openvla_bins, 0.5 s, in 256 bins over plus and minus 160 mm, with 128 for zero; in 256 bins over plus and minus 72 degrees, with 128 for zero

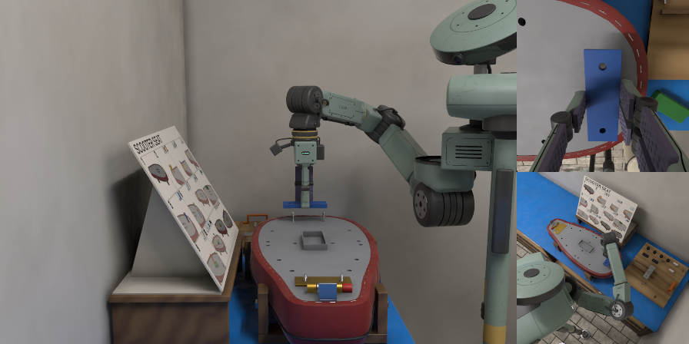R 115 67 1374, 1 99 16, 3 -16 99, 35. Base. Camera 451, -2 -99 -15

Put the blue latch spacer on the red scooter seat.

132 131 124 128 128 128 50 128 128 128
